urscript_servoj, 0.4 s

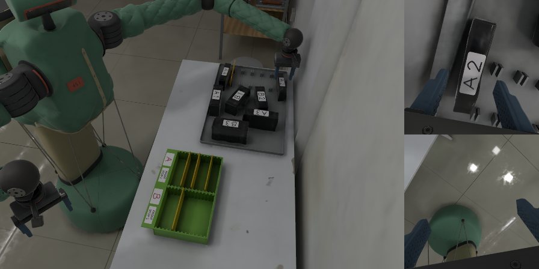R joints 107 92 -90 132 101 -103 59, 484 -498 235, 0 0 -100, -32 -95 0, 110. L joints 88 70 -89 87 89 -89 -46, 786 621 97, 0 0 -100, -90 -44 0, 58. Torso joints 525. Camera 1077 -667 1104, -33 58 -75, 86 50 1
servoj([1.8590, 1.6124, -1.5693, 2.2951, 1.7571, -1.7897, 1.0312]) # right
rq_move(0) # right
servoj([1.5372, 1.2163, -1.5524, 1.5232, 1.5606, -1.5524, -0.8049]) # left
rq_move(120) # left
set_torso([0.525])

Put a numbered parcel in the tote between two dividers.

servoj([1.5052, 1.2140, -1.5551, 1.5212, 1.5509, -1.5196, -0.8044]) # left
